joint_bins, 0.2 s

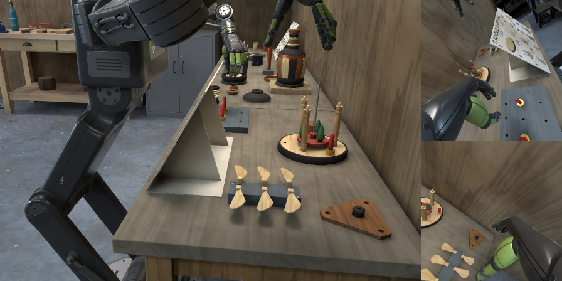R joints 98 54 -66 120 -104 98 -119, 448 -203 375, 0 0 -100, 100 0 0, 96, tips 15 -12 123, 21 106 124, 4 106 125, -13 107 122, -28 104 102. L joints 73 110 -82 122 125 -59 -63, 276 376 199, 0 -2 -100, -45 89 -2, 34, tips 14 -23 125, 24 -71 125, 6 -72 125, -10 -40 66, -21 -39 59. Torso joints 453. Base. Camera 362 -1007 464, -11 93 -36, 99 12 1

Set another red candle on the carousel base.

128 128 128 128 128 128 128 255 128 128 128 128 128 128 128 128 128 128 128 128 128 128 128 126 130 111 105 138 119 80 89 128 128 128 128 128 128 128 128 128 128 128 128 128 128 128 128 128 128 128
